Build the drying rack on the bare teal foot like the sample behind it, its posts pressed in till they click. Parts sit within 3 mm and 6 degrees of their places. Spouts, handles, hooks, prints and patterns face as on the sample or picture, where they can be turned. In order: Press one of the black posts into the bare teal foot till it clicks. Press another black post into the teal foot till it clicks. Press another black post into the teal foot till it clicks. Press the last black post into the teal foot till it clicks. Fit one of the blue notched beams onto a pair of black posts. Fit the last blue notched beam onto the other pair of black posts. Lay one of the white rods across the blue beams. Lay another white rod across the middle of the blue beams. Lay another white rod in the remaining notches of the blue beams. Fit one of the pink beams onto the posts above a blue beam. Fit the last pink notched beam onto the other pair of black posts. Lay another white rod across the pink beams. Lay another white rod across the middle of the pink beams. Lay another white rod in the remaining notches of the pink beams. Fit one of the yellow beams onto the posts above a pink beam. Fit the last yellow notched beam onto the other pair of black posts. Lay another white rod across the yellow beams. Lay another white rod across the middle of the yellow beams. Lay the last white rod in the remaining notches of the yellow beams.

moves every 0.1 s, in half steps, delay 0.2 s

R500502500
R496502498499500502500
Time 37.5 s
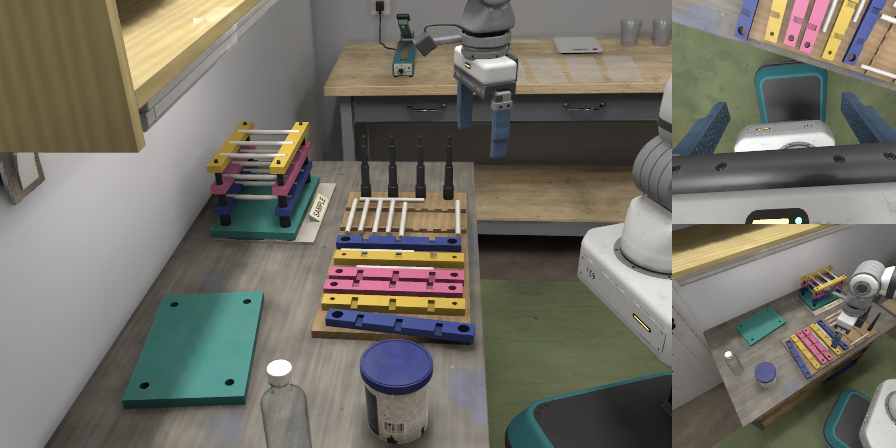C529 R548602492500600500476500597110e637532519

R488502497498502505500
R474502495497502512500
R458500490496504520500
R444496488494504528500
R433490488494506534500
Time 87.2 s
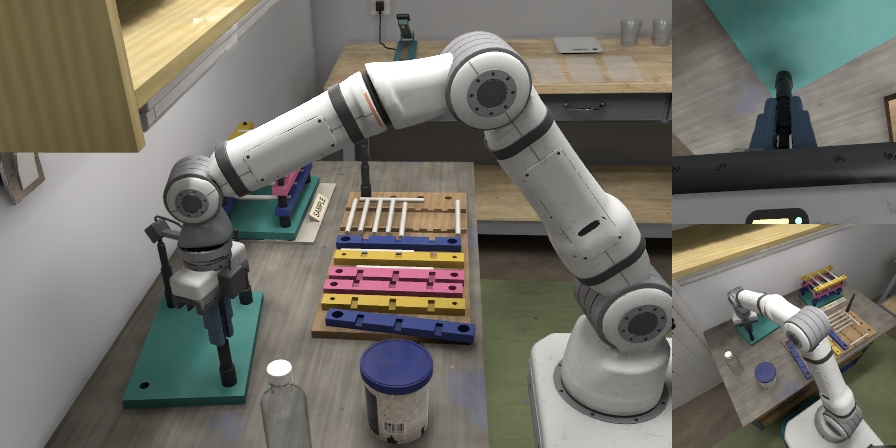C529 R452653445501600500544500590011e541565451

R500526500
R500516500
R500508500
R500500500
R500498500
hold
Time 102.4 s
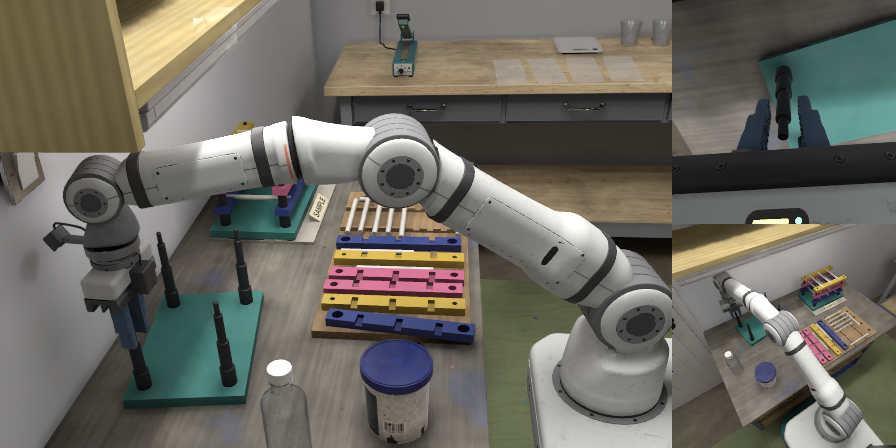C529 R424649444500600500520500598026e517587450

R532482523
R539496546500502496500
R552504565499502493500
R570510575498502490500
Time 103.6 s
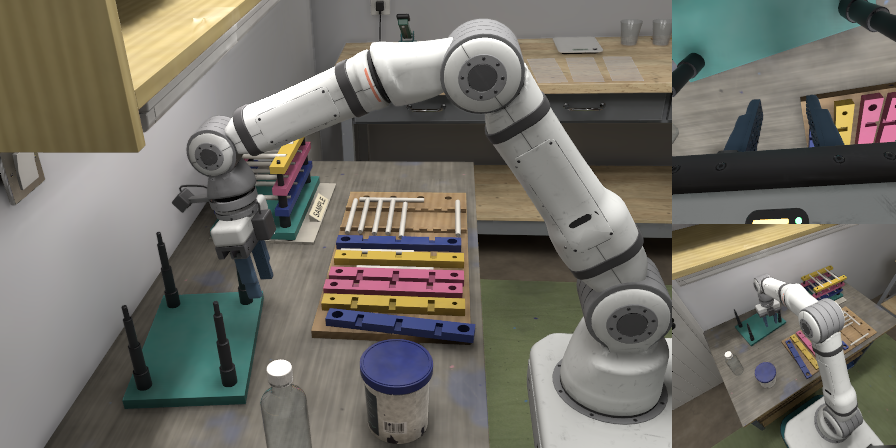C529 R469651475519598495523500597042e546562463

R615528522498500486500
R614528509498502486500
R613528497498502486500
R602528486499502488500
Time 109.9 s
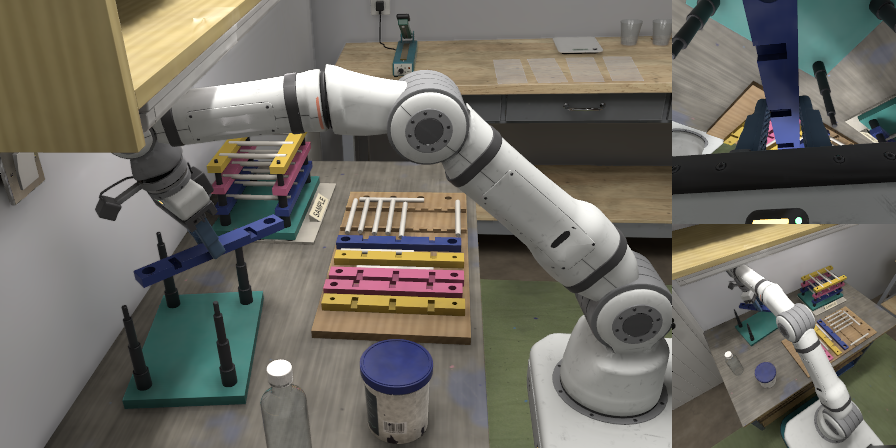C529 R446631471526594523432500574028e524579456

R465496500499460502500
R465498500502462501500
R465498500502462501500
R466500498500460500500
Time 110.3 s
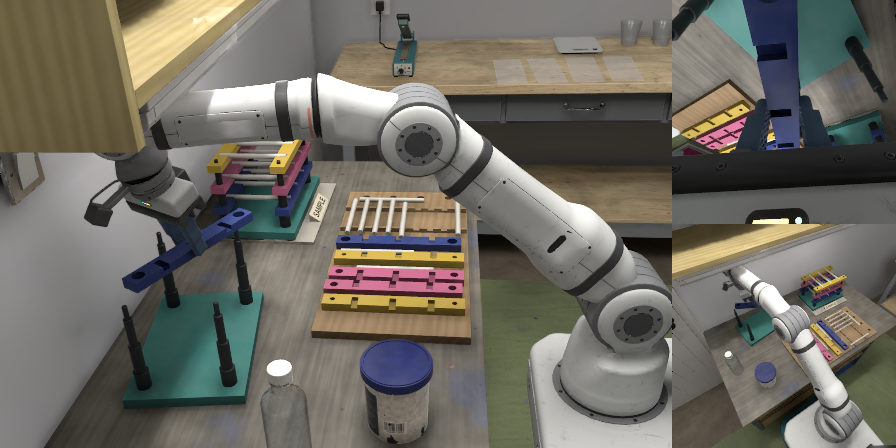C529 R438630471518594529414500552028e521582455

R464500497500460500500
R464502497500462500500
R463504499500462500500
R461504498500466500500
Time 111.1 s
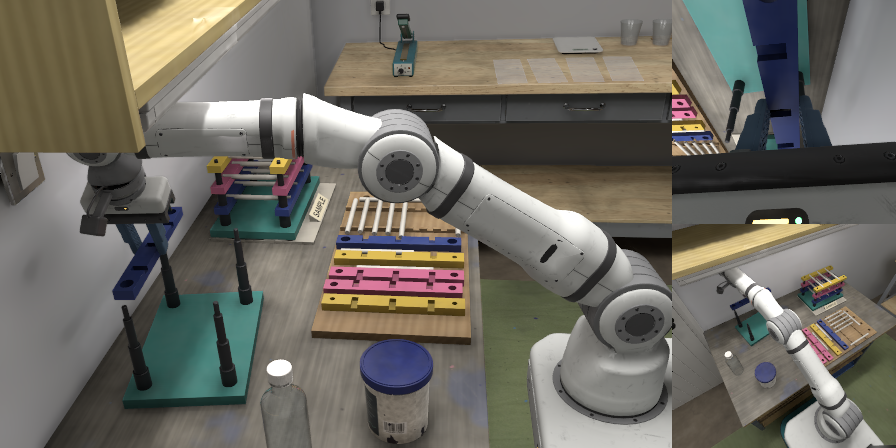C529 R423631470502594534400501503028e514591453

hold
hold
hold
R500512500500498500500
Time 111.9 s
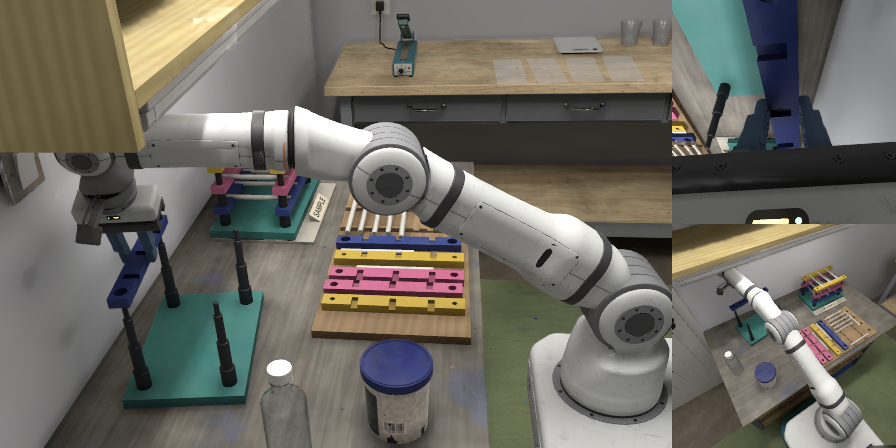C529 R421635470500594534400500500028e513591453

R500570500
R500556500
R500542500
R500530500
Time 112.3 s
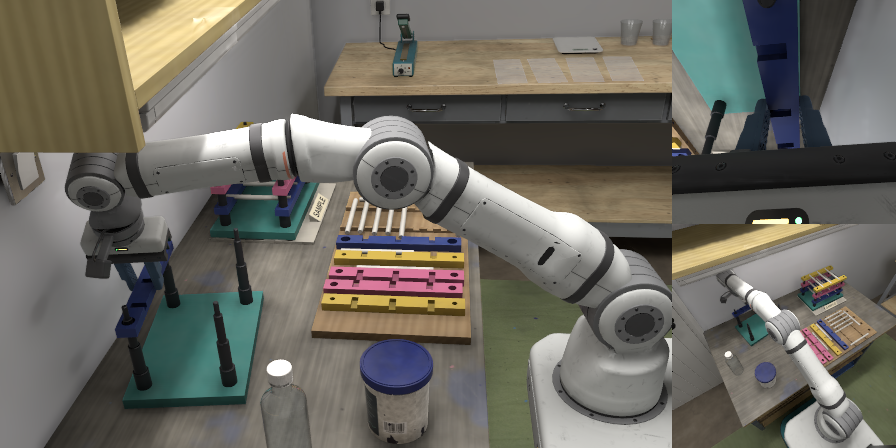C529 R421649470500594534400500500028e514591453

R502522501
R500514500
hold
R500500500
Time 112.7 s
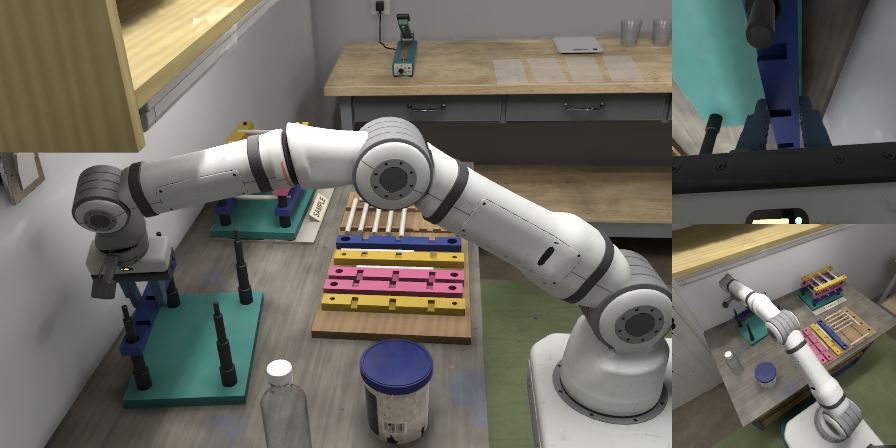C529 R421655470500594534400500500028e514591453

hold
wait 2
R500510500
R500520500
R500536500
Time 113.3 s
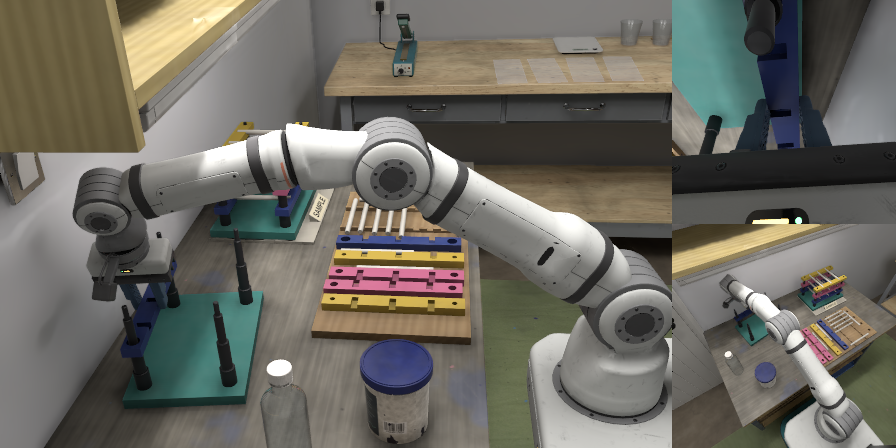C529 R421655470500594534400500500028e514591453

R500542500
R502538501
R500526500500500500513
R500514500
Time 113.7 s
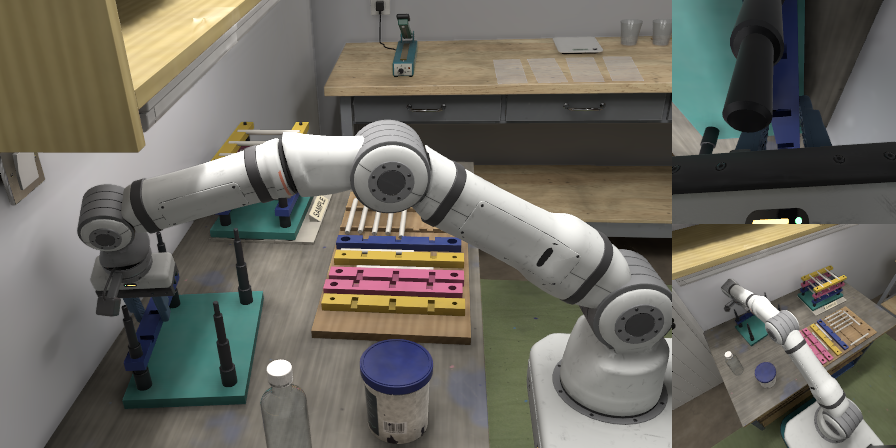C529 R420662470500594534400500500028e513592453

hold
hold
hold
hold
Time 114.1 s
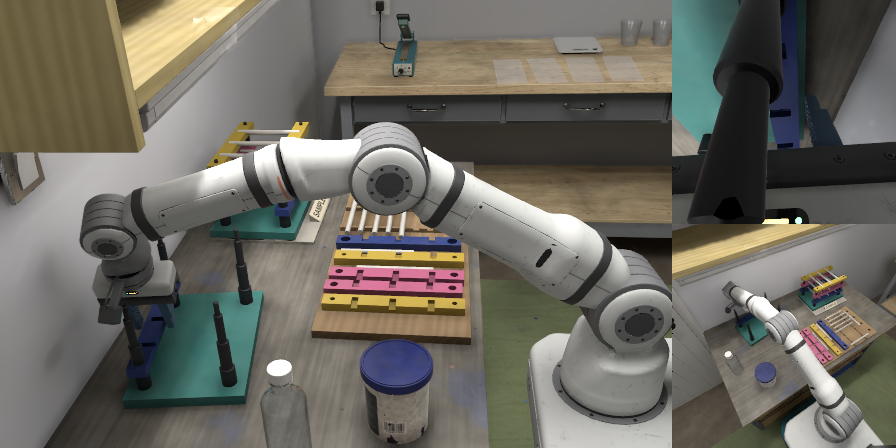C529 R420664470500594534400500500041e513593453

R502500501
R502490501
R502480501
R505472498
R514474498
R537480496498504499500
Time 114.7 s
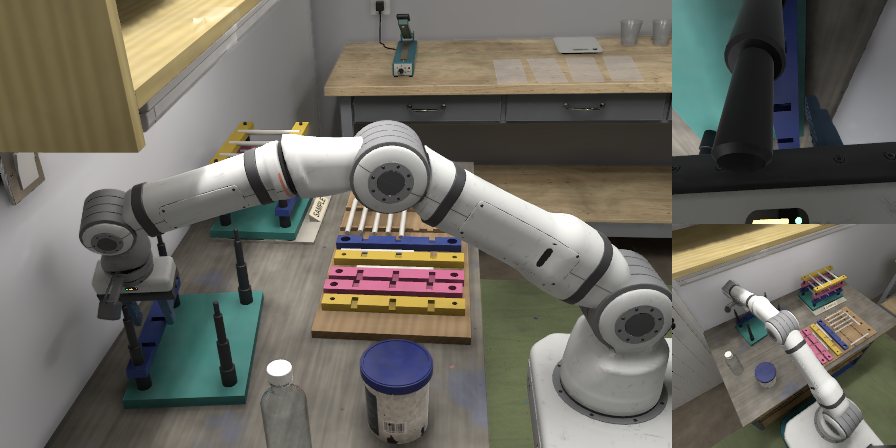C529 R421661470500594534400500500041e513591453

R562486499497510501500
R585492505496520500500
R597496512494528499500
R597500519493534501500
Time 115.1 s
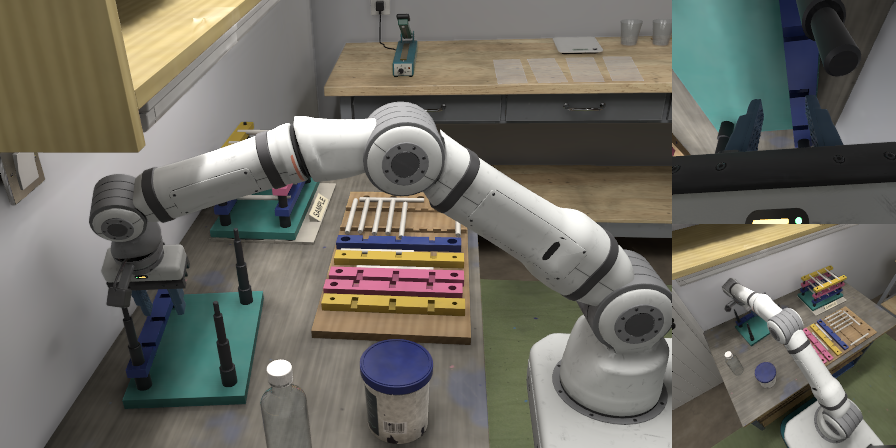C529 R430657470501594533400500504041e522580453

R593498522493538501500
R590500524493538501500
R588502528493538501500
R587502530493538501500
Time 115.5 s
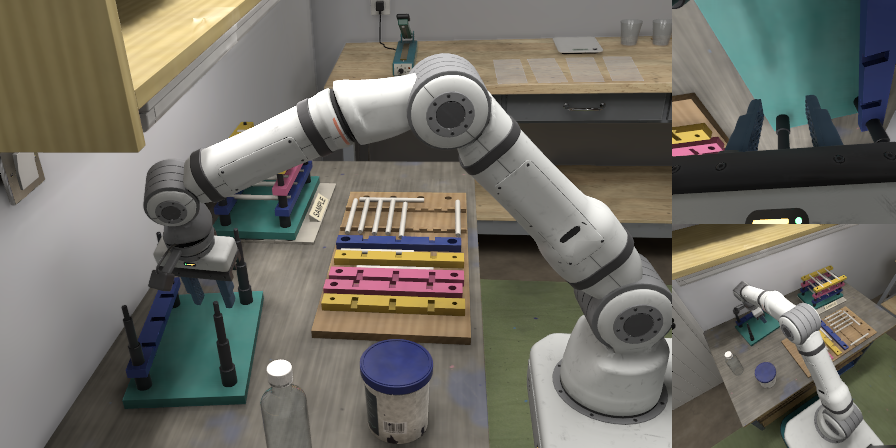C529 R450656474508596527404499529041e536569457

R586502534493538501500
R582504536492538503500
R582504538494538504500
R581504540494538504500
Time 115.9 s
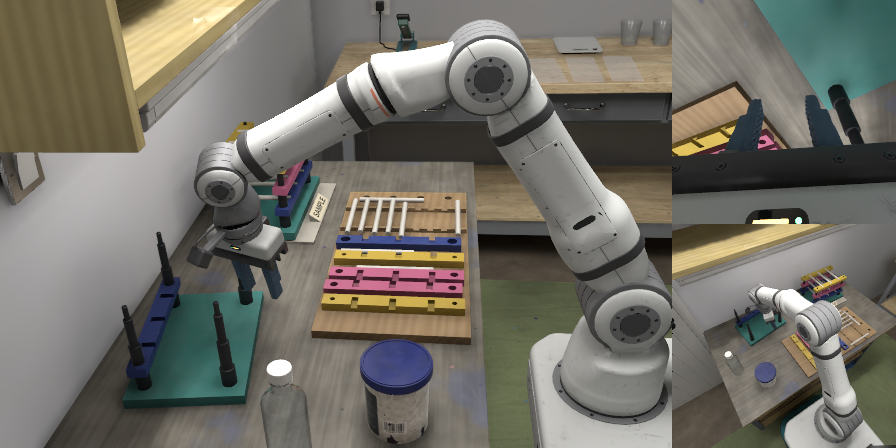C529 R468656480512597519416500554041e548561461

R579506539494538504500
R577506543495538507500
R576506545496538505500
R576504547496538505500
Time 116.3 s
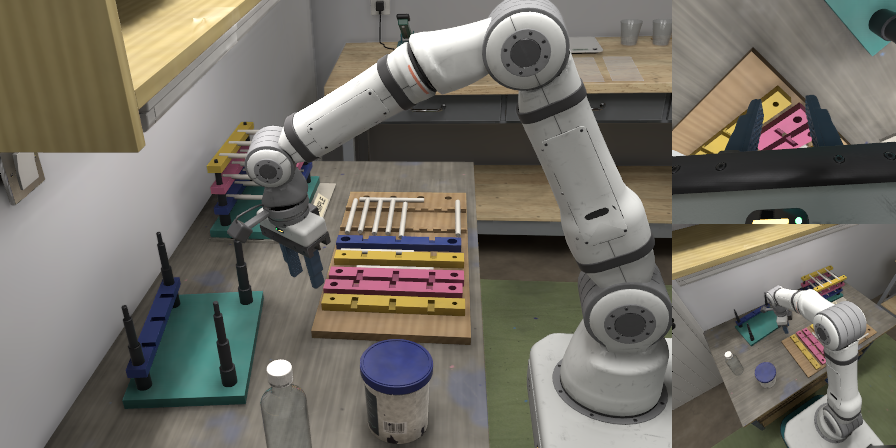C529 R484657488513599511434500575041e560556464

R572506549496538505500
R573506552497538507500
R571508553497538507500
R570508555498538505500
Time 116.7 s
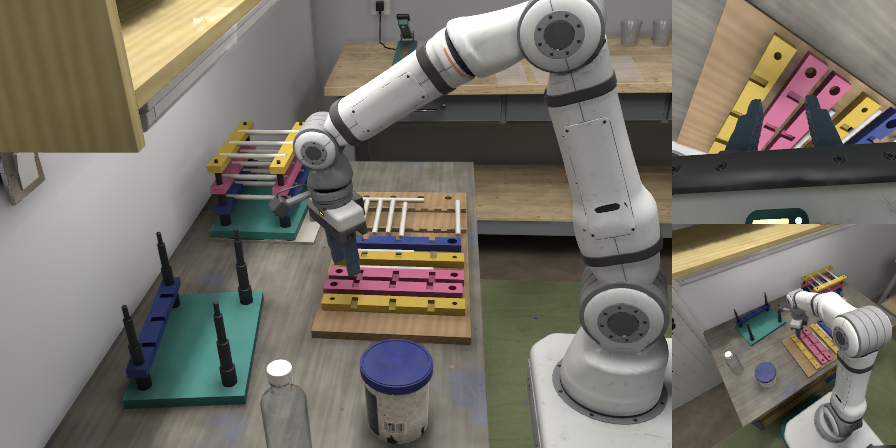C529 R500657498511599505457500590041e571553466

R566508558499538506500
R566508560499538506500
R564508563499536506500
R561512571499536506500
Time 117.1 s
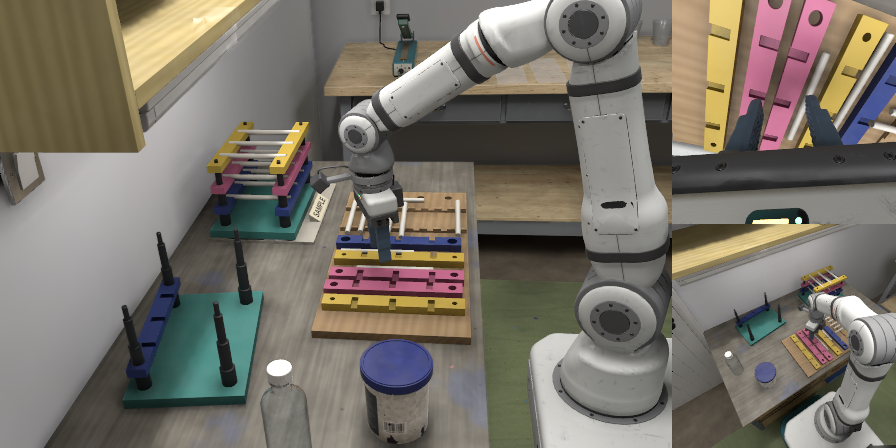C529 R514658510506600501483500599041e579551466

R558512576501534507500
R551512577502526505500
R540512572501516503500
R524512554500508500500
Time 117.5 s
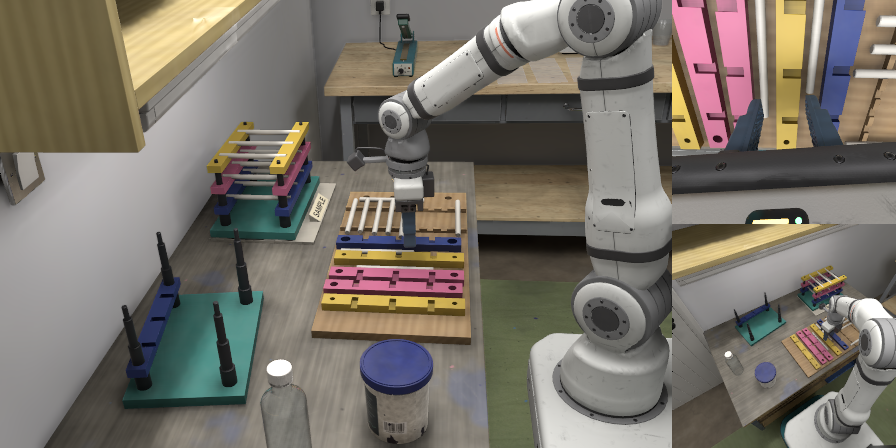C529 R527660525501600499508501600041e582551470

R511510535
R503504517
hold
hold
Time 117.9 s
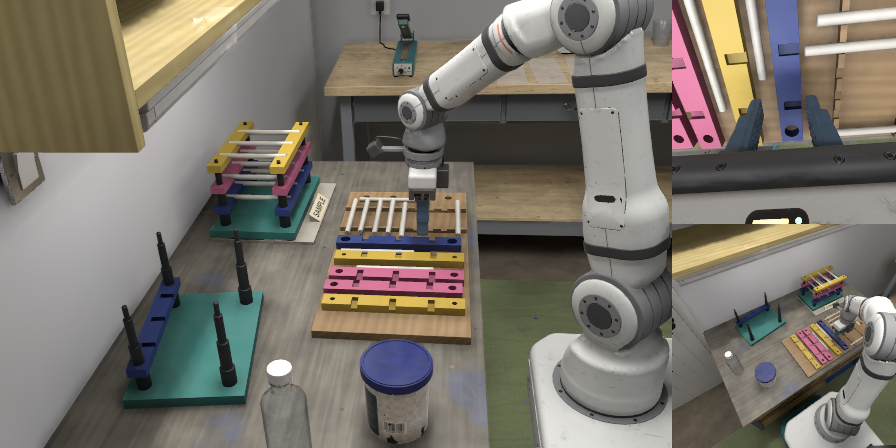C529 R532662535500600499514501599041e580552474

hold
R498514499
R498526499
R500542500
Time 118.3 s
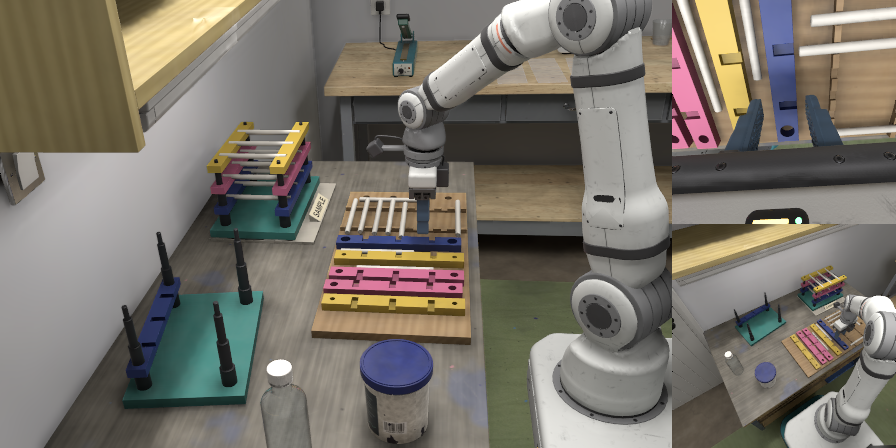C529 R532662535500600500514500599041e580552474

R500548500
R500544500
R500532500
hold
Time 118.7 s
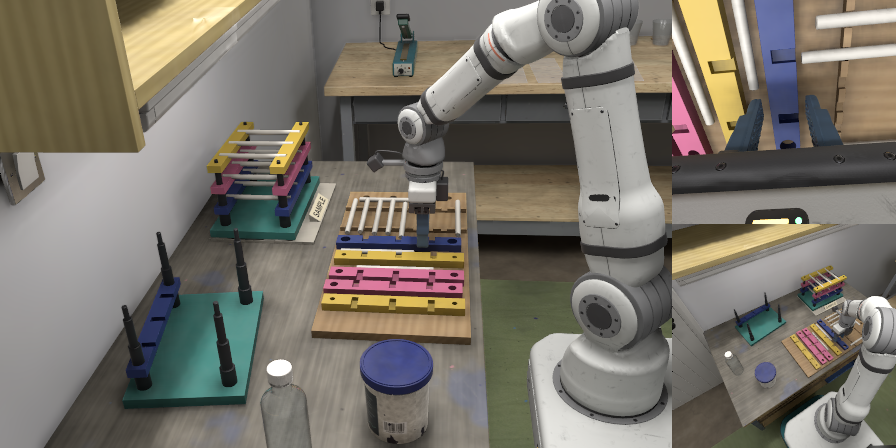C529 R532671535500600499514501599041e577553478

R500506500
hold
R500502500500500500460
hold
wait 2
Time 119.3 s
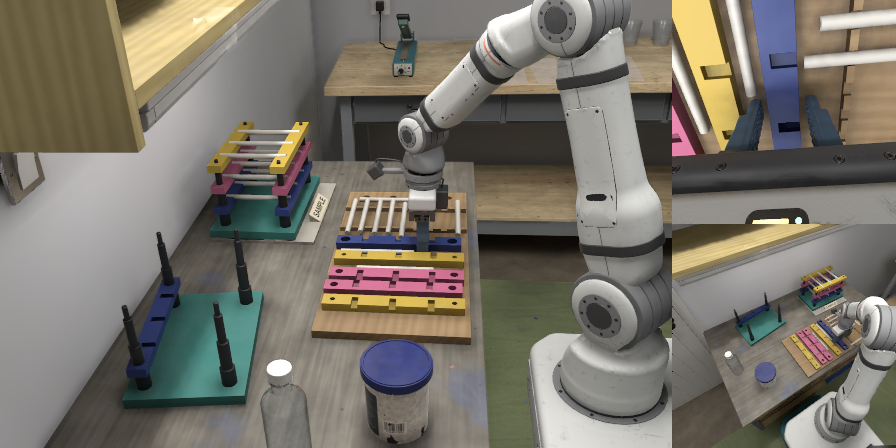C529 R532673535500600499514501599041e576554479

hold
hold
hold
hold
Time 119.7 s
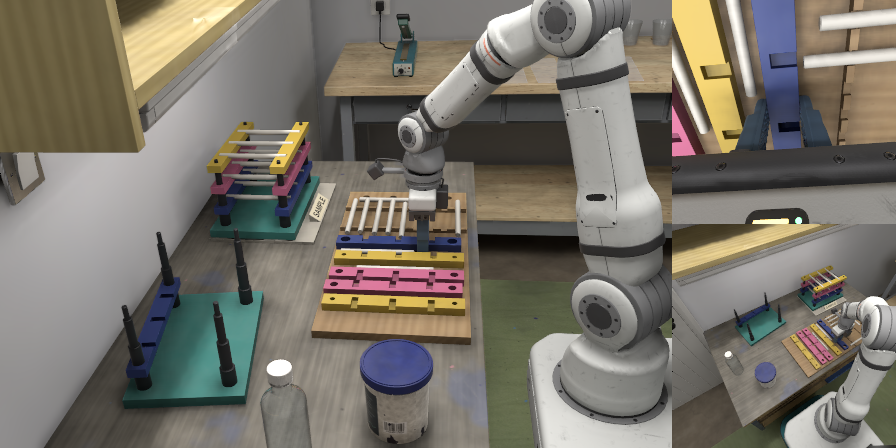C529 R532673535500600499514501599028e576554479

R500490500
R498476499
R495450496502498501500
R490430493502492501500
R475420482500480500500
R459424473498470499500
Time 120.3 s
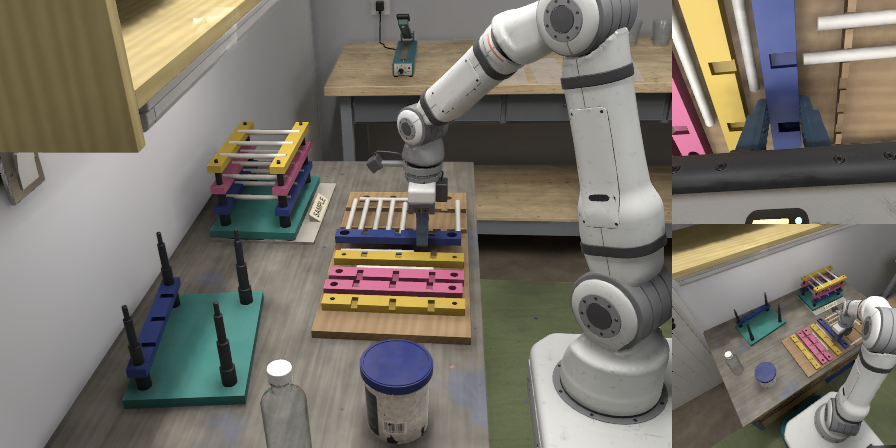C529 R531665535500600500512500599028e580552474

R451438467500464500500
R450452465500460500500
R448462464500460500500
R444466464499460502500
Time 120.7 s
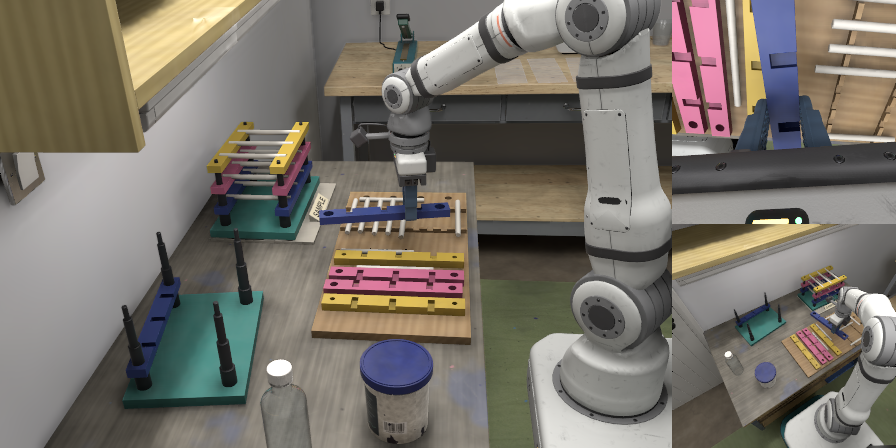C529 R523650529500600500491500600028e582551469

R443470462499460502500
R443474462500460500500
R441478461500460500500
R439480460499460502500
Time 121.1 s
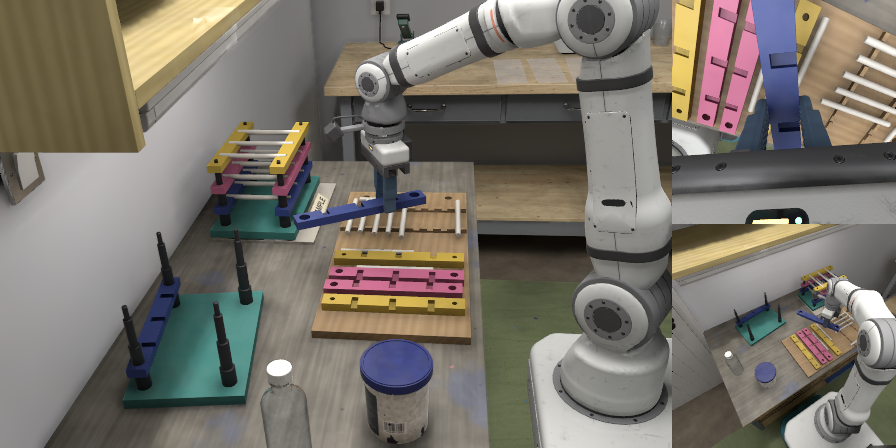C529 R511643521500600500462500592028e580551467

R440484458497460501500
R440484458500460500500
R439486460500460500500
R437488459500460500500
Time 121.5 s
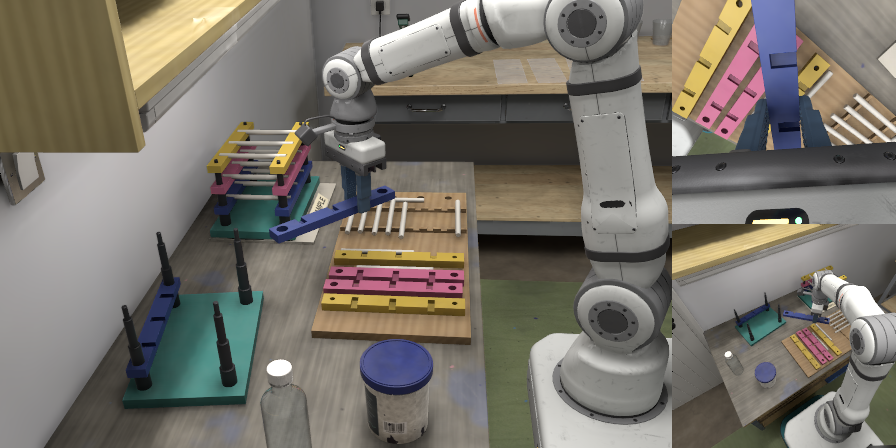C529 R498639513500600500437500578028e574552467

R437490459497460501500
R438492457499460502500
R440492458499460502500
R438494457500460500500
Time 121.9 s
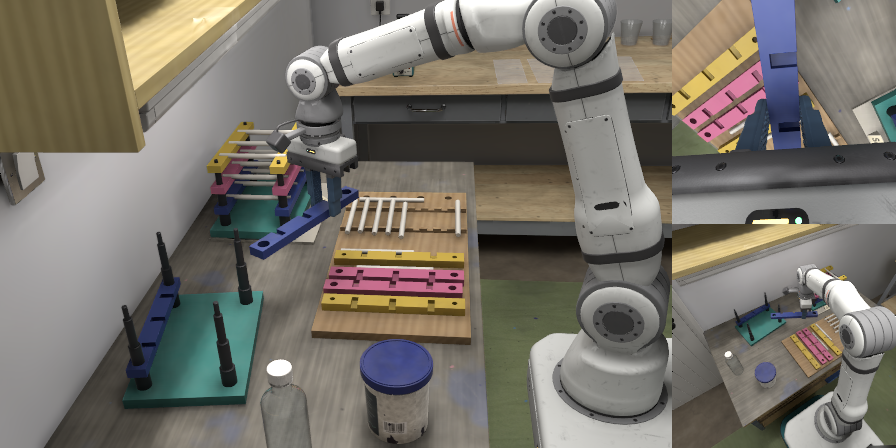C529 R485636504500600500417500556028e567554468

R437496459500460500500
R436498456500460500500
R436498456499460502500
R434498456499460502500
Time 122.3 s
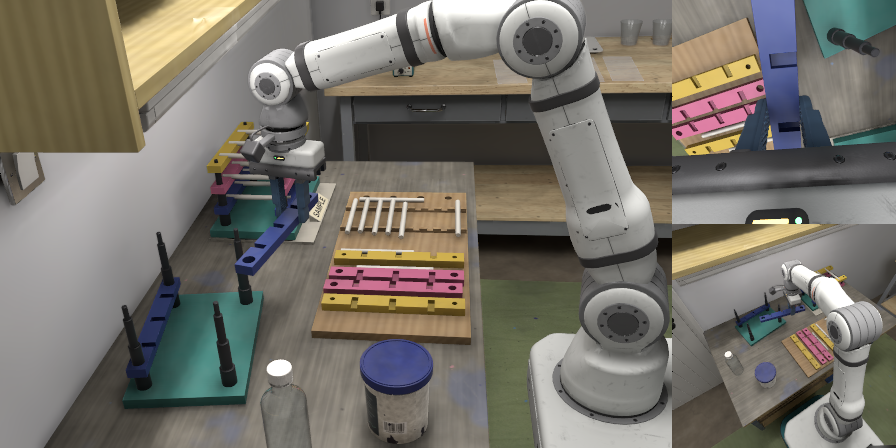C529 R472634496501600500404501530028e558557467

R431500454500468500500
R432500455500476500500
R448502464498486499500
R468500477
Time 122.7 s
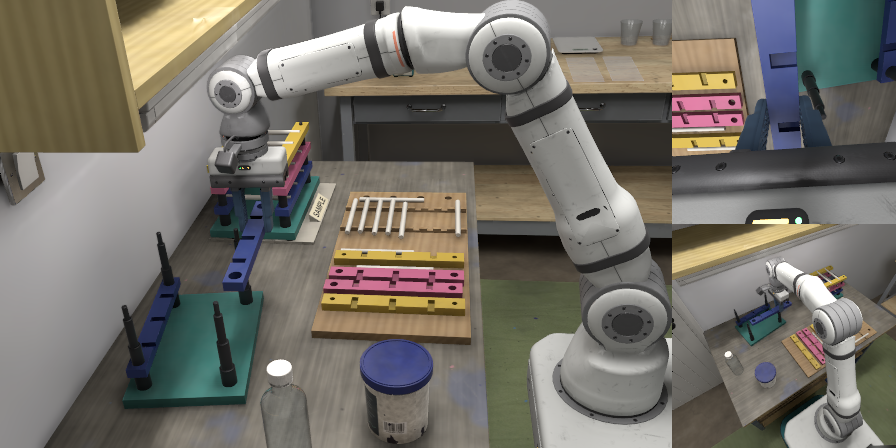C529 R458634486501600501400501504028e547562466

R485502489
R495502496499500502500
R500502500
hold
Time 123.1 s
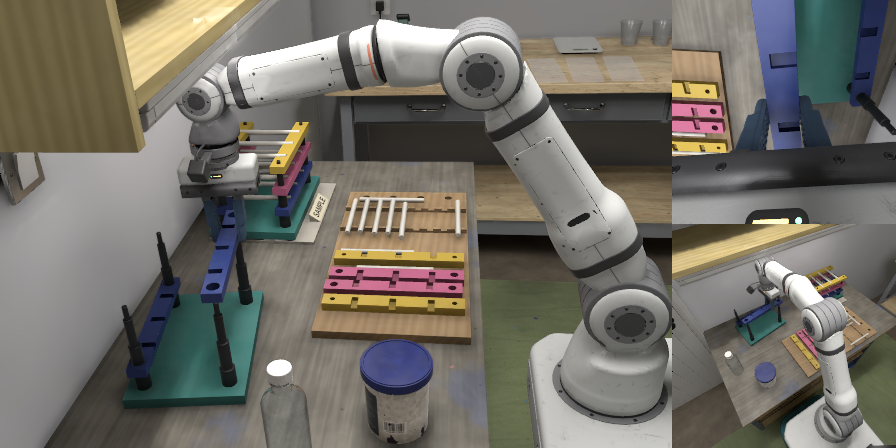C529 R452634482501600500400501500028e543564465

hold
R502510501
R502522501
R500544500
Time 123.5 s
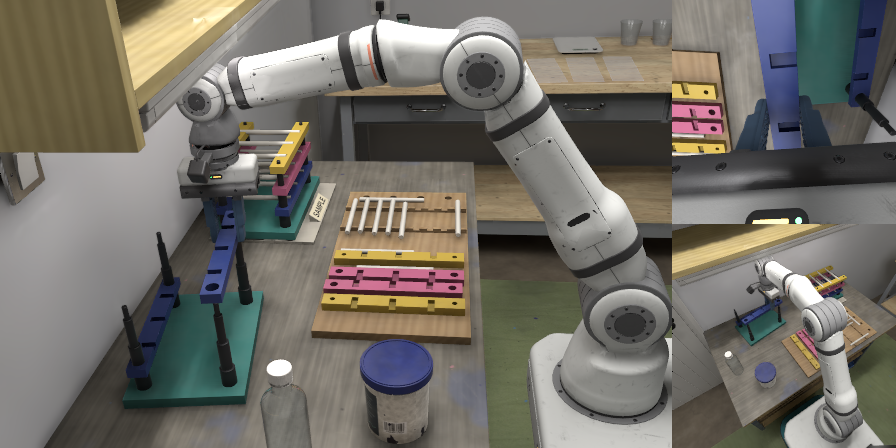C529 R452634482500600500400500500028e543564465

R500560500
R500570500
R500568500
R500556500
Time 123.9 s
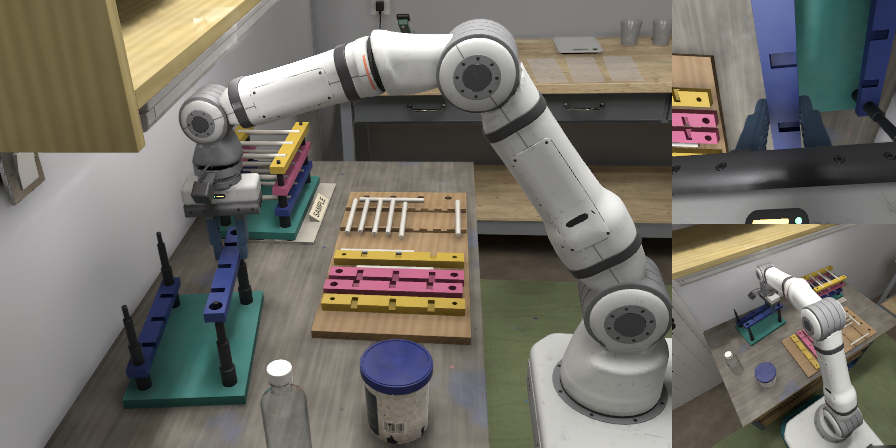C529 R452645482500600500400500500028e542565465

R500540500
R502528501
R500522500
hold
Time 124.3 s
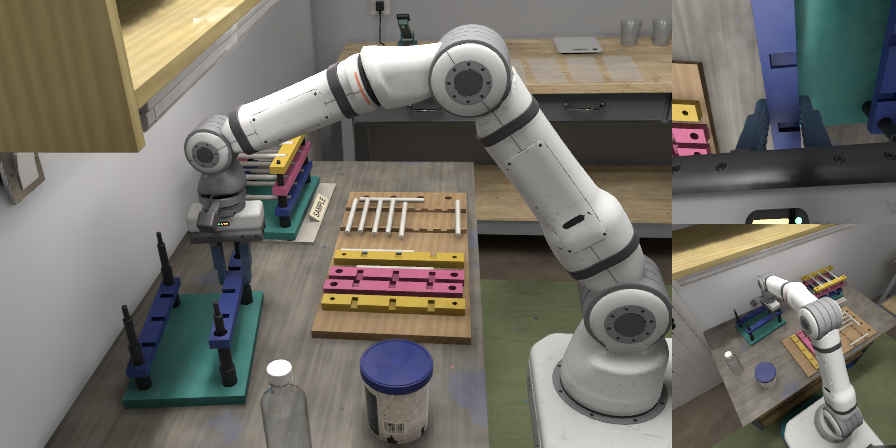C529 R452654482500600500400500500028e540567466

hold
hold
R500510500
R500522500
R500536500
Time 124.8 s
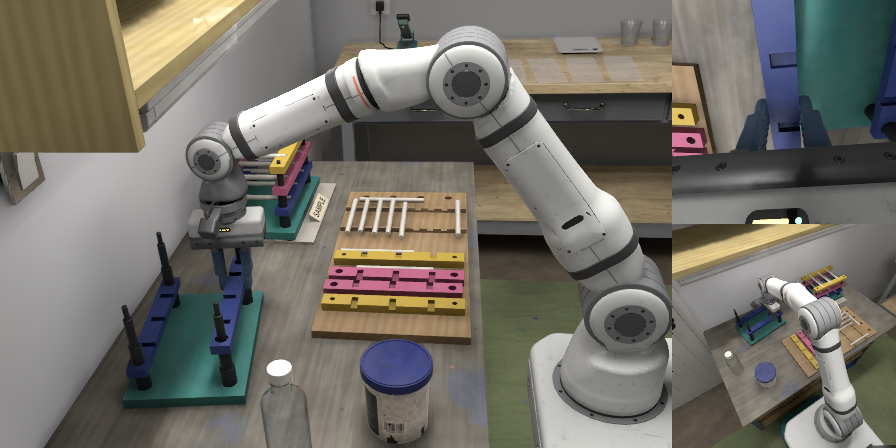C529 R452656482500600500400500500028e539567466

R500542500
R500538500
R500528500502500501513
R500514500
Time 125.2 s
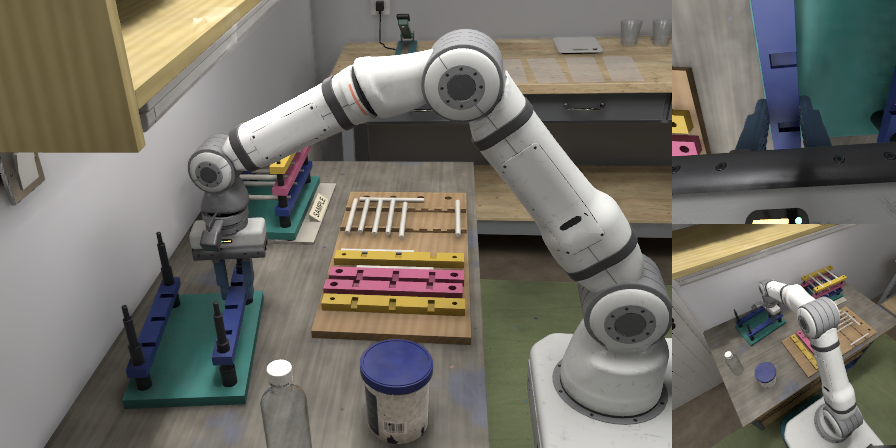C529 R452663482500600500400500500028e537568466

hold
hold
hold
hold
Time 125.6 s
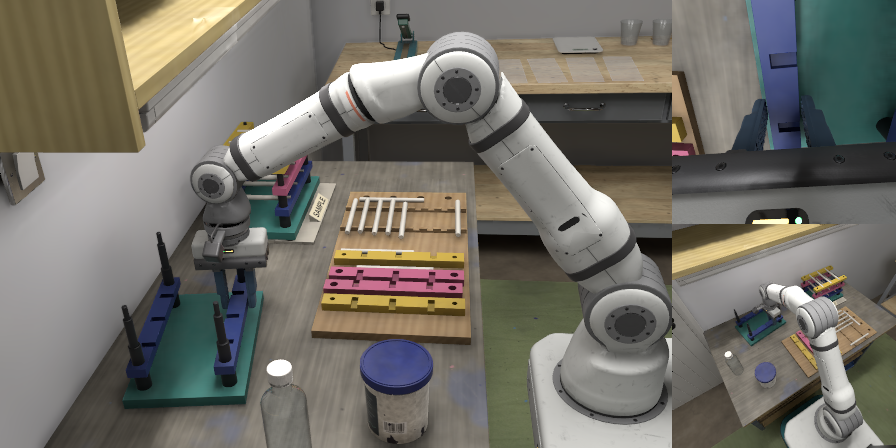C529 R452665482500600500400500500041e536569466

R500500500
R500490500
R502476501500500500480
R510460502500502500500
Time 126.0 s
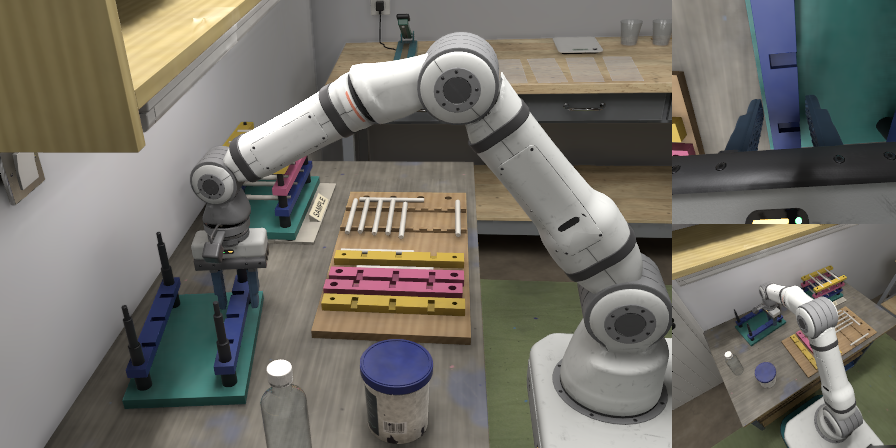C529 R452664482500600501400500500041e537569466

R522452505500504500500
R549456517500512500500
R573466532500520500500
R583478545498530499500
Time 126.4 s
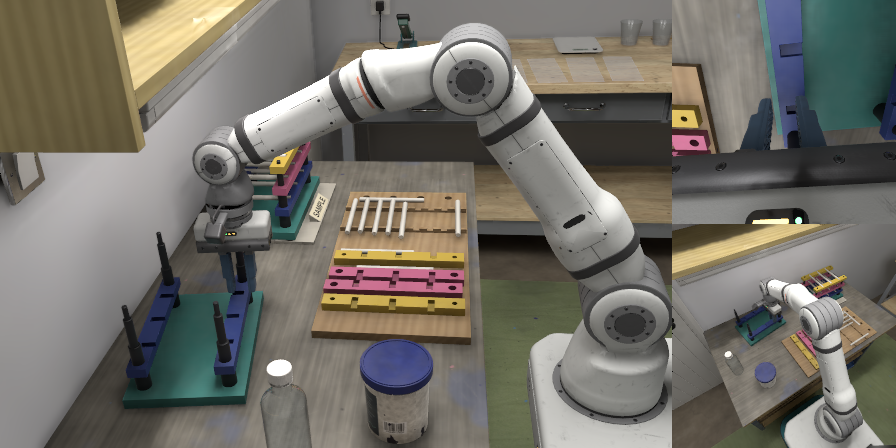C529 R457655483500600501400500504021e543564466

R580488551498536499500
R576496555501538498500
R573498558501538498500
R569502561500540500500
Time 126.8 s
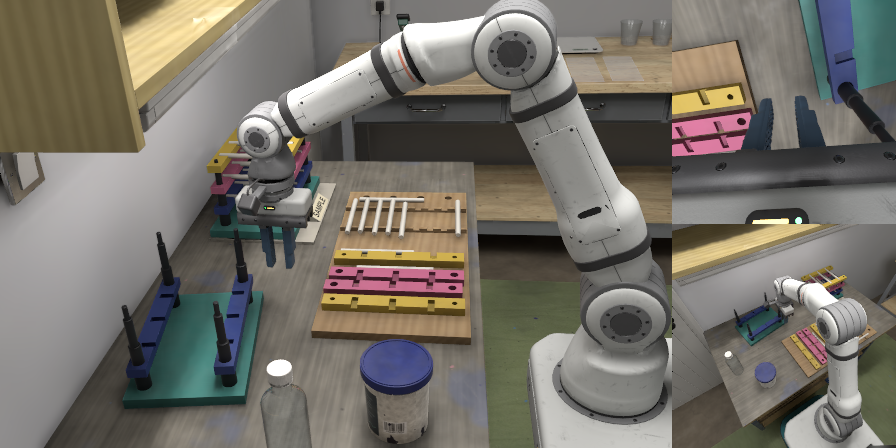C529 R474651494500600500404500527021e557558468

R566504564500540500500
R565504566501538498500
R561506569501538498500
R561508571500540500500
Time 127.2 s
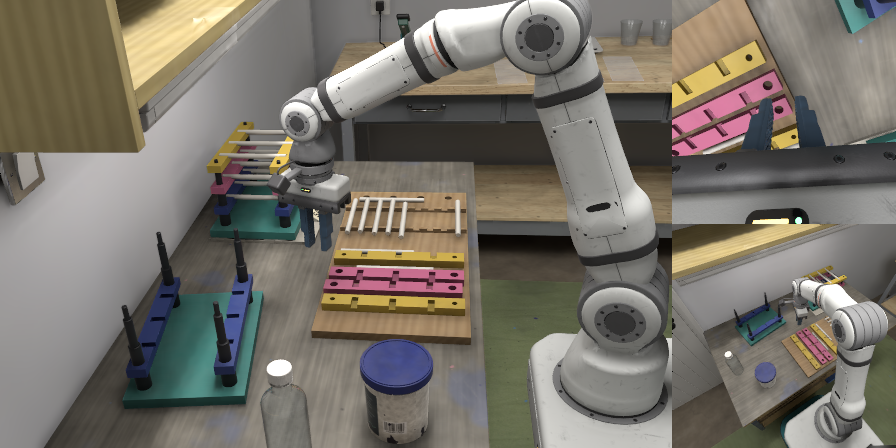C529 R488651507500600500415500553021e565555470

R559510570500540500500
R556512571501538498500
R555510574501538498500
R554512576500540500500
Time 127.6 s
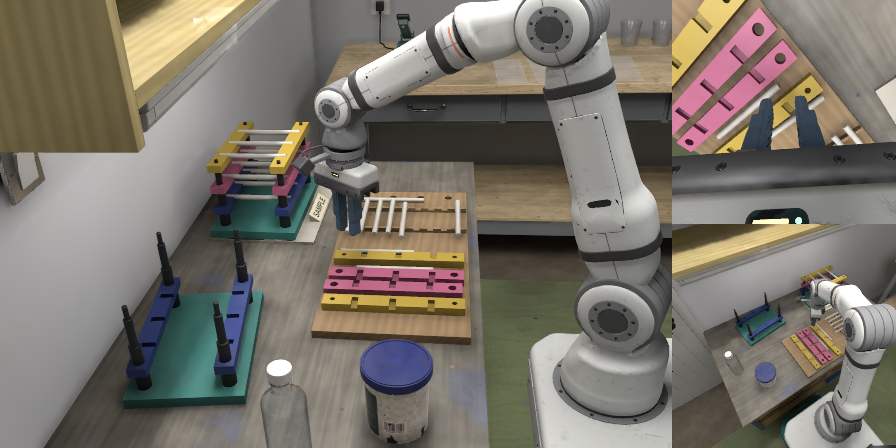C529 R500653521500600500434500575021e569554473

R552512575500540500500
R549514576501538498500
R546514579503538499500
R543514580502540501500
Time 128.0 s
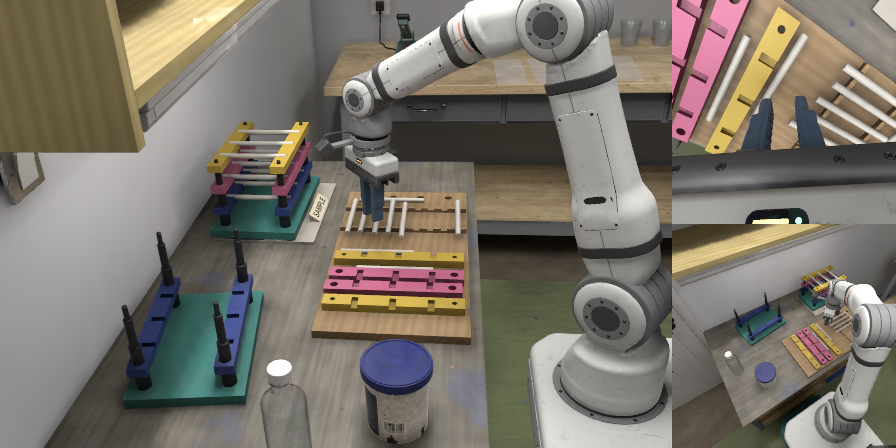C529 R511655537500600499458501591021e571555479

R541514581500540500500
R538516582500538500500
R535516585501538498500
R532516591503538499500
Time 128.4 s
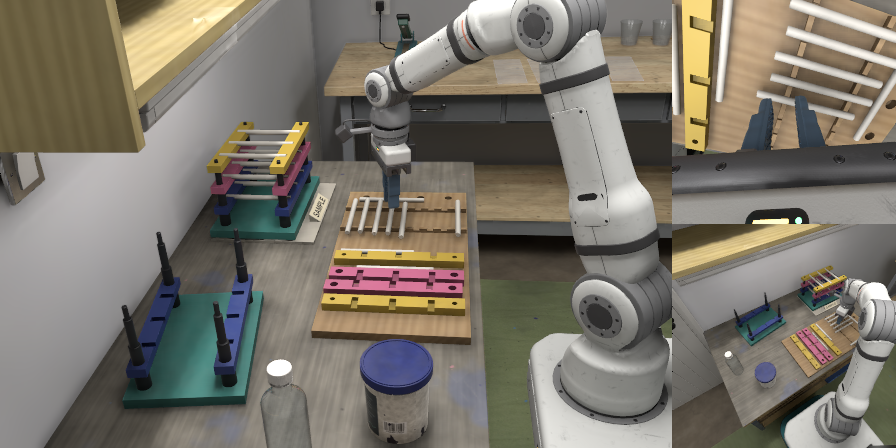C529 R520658554500600499485501599021e571558488

R526518595502536501500
R519518591500528500500
R509518583500518500500
R501514562
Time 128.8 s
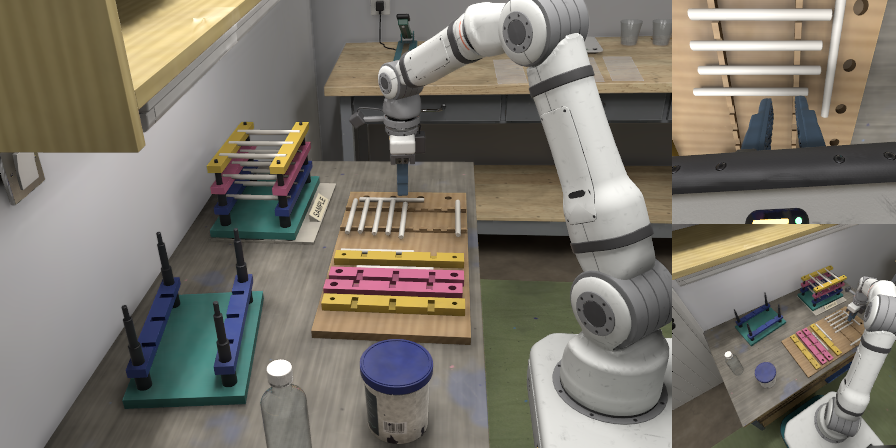C529 R525661573500600499510501600021e569563500

R496510538
R497504516
hold
hold
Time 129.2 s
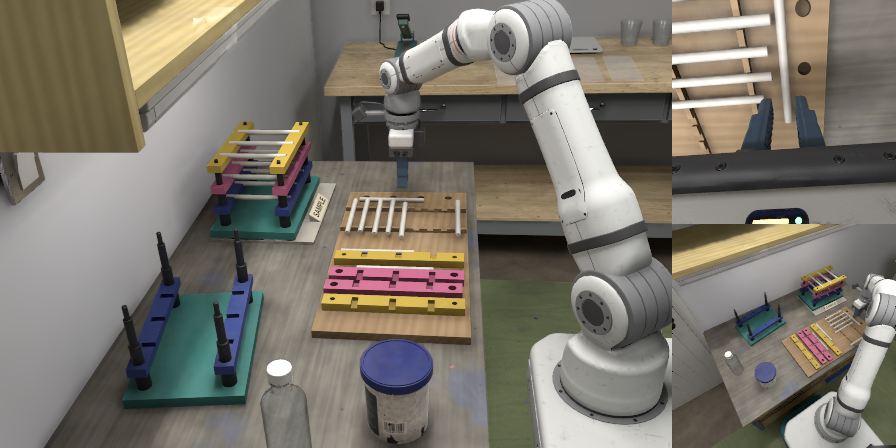C529 R525663582500600499513501599021e567568507

hold
R498514499500502500500
R498526499
R498540499
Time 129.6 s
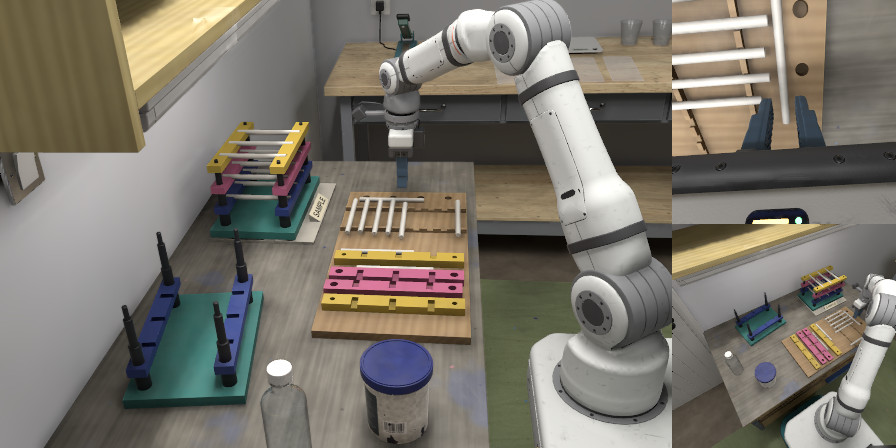C529 R525663582500600500513500599021e567568507

R500546500
R500542500
R500532500
R500516500
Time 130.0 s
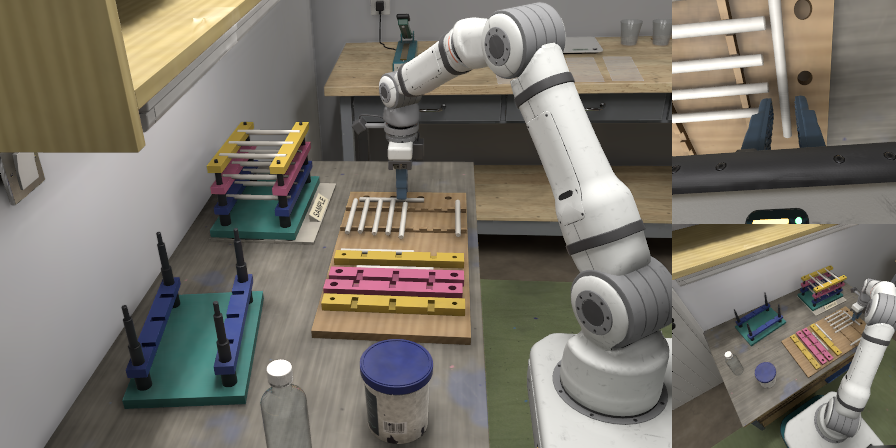C529 R525672582500600500514500599021e565570509

hold
hold
R500502500500500500479
hold
hold
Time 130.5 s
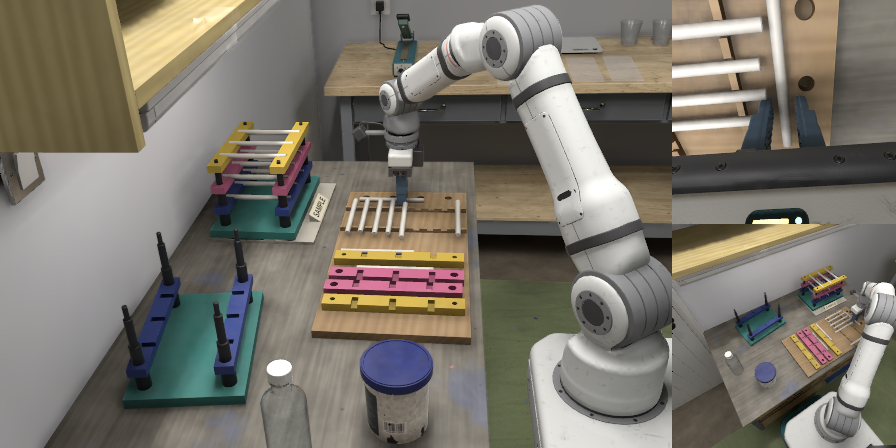C529 R525673582500600500514500599021e565571510

hold
hold
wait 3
R500492500
R501480498
